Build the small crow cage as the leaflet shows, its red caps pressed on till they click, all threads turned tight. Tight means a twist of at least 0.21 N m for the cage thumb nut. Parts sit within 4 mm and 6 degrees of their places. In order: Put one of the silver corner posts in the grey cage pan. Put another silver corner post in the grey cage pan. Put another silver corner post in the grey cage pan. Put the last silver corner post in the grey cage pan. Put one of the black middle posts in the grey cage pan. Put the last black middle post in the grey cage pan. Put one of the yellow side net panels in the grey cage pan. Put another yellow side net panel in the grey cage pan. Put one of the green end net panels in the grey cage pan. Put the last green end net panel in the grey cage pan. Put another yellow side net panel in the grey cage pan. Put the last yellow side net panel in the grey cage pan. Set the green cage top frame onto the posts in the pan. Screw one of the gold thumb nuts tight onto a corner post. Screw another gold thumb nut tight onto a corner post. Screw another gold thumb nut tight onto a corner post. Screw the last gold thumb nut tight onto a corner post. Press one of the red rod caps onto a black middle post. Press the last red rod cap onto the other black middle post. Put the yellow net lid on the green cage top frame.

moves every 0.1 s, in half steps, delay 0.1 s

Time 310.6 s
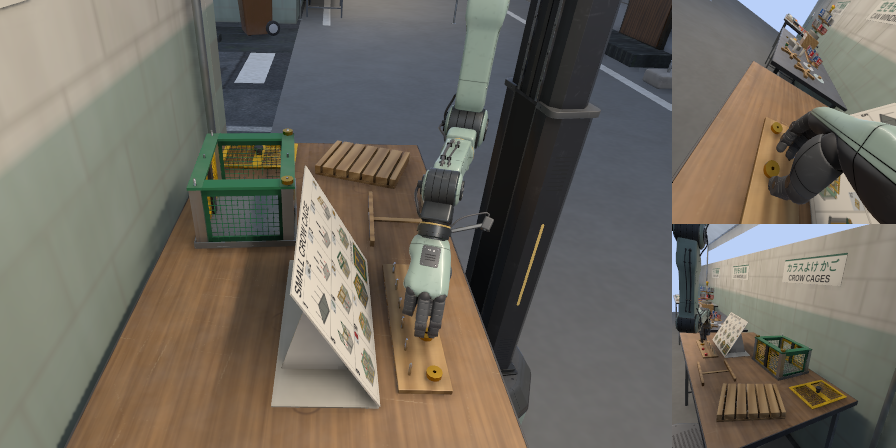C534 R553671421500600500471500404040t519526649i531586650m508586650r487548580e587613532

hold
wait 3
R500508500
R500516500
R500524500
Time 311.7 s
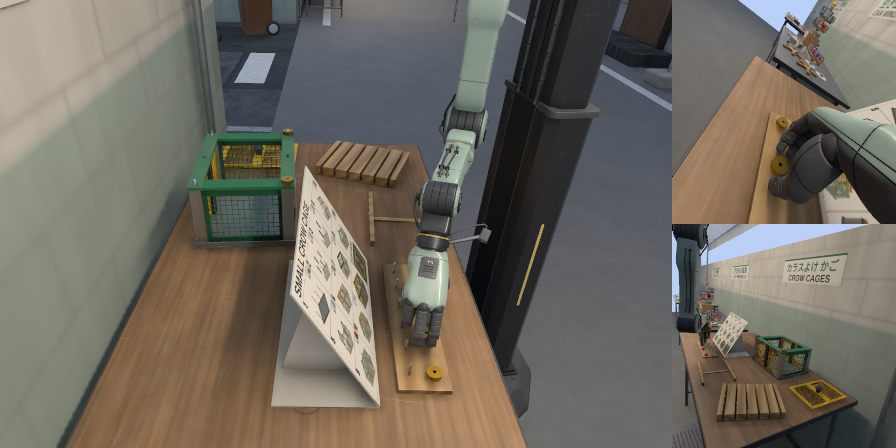C534 R553677421500600500471500404040t519526649i531586650m508586650r487548580e587613532

hold
R500500500
hold
Rt500502500i500499500m500498500
Rt500505500i500496500m500495500
Rm500495500
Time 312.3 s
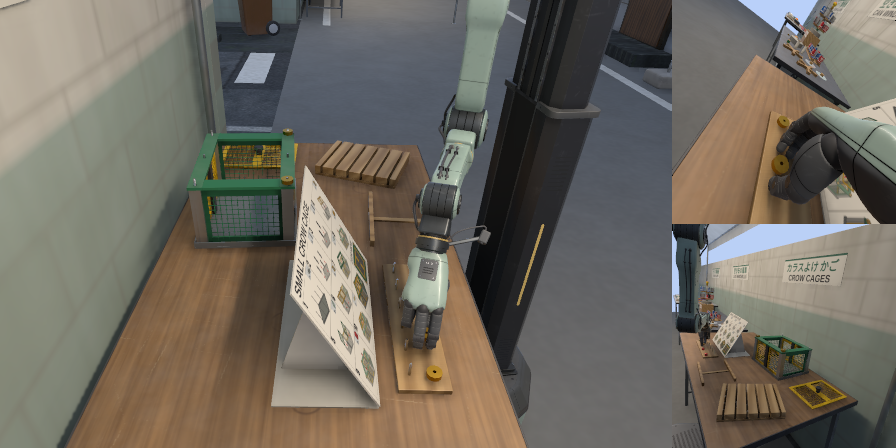C534 R553678421500600500471500404040t519527649i531586650m508585650r487548580e587613532

Rt500505500i500496500m500495500
Rt500504500i500496500m500495500
Rt500504500i500496500m500495500
Rt500504500i500496500m500495500
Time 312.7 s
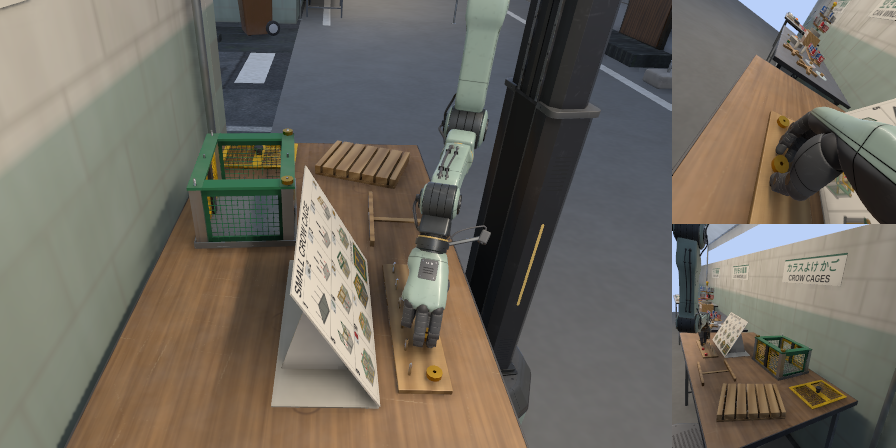C534 R553678421500600500471500404028t519532649i531580650m508579650r487548580e587613532

Rt500505500i500495500m500494500
Rt500500499i500495500m500500499
Rt500499499i500498500
Rt501509498i499498499m500495498r500500499
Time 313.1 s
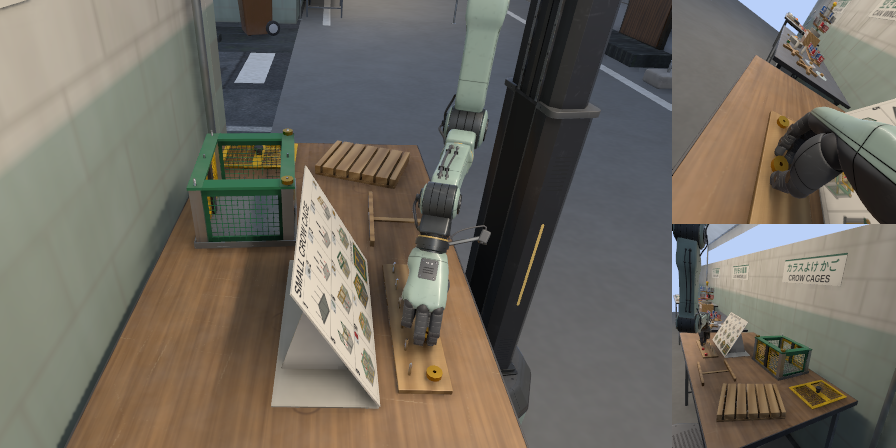C534 R553678421500600500471500404023t519533649i531576650m508575651r487548580e587613532

Rt502517496i499496498m500491497r500500497
R500498500t501514498i499497499m500493499r500500496
R500490500t501514497i499495499m500493498
R499476502t500514496i499494498m499492497r500500497
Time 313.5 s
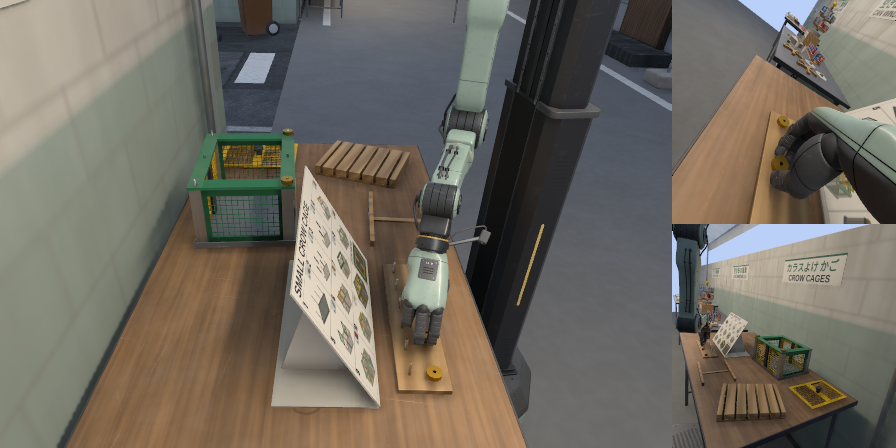C534 R553678421500600500471500404021t520535649i531576650m508575650r487548577e587613532

R496458505t500514496i499493498m499491496r500500497
R489440513r500500497
R475430528t501517495i499492498m500491496r500501497
R461428543t501519495m500490496r500501497
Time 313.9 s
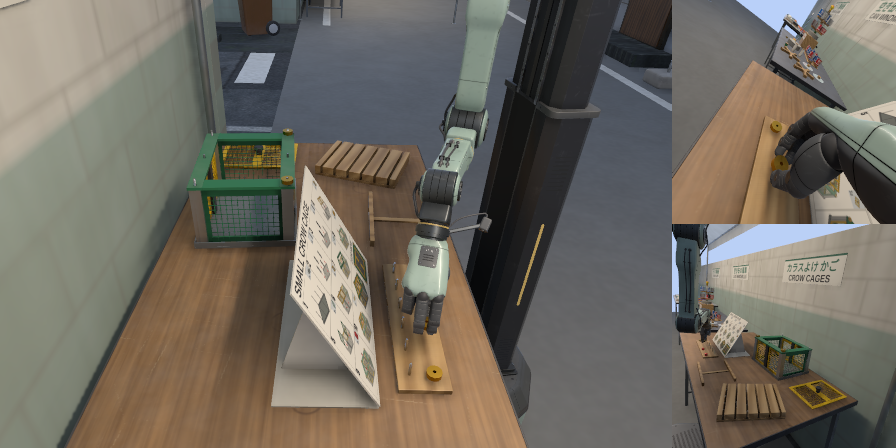C534 R552669422500600499471499404021t520535649i531576650m508575650r487548573e587613533

R444430560t501519494i499491497m500489496r500501497
R433432570r500501497
R428432574503502499500
R428432574r500501498
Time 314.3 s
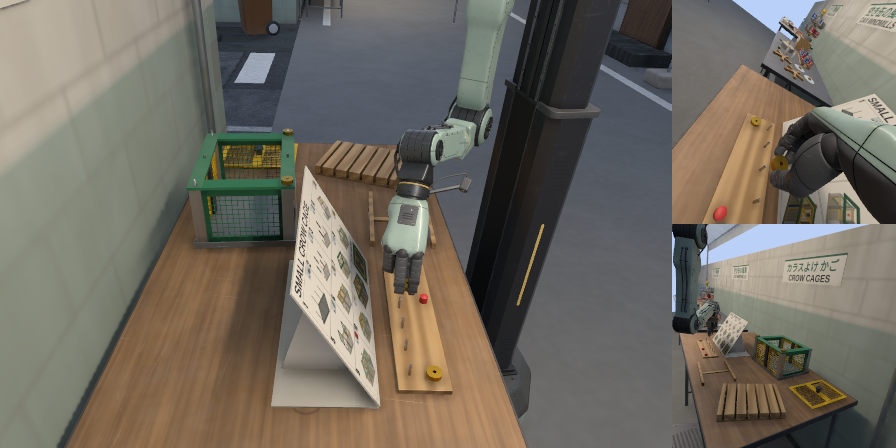C534 R541654435500600499471499404021t520536649i531575650m508575650r487550569e590613537

R428430572
R426428571i498492498r500502499
R425428568
R423426567
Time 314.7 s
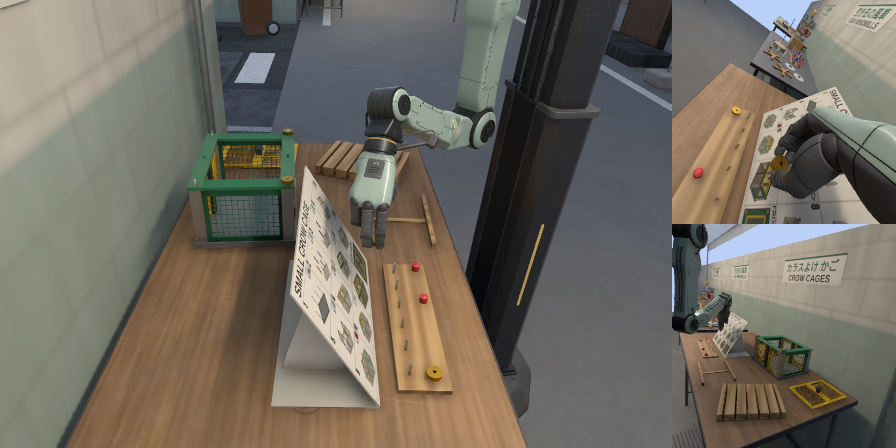C534 R525638451501600499470499405021t520535649i531575650m509575650r487551567e590613533

R420426564502502501500
R420426559502504501500
R418428556
R412434553
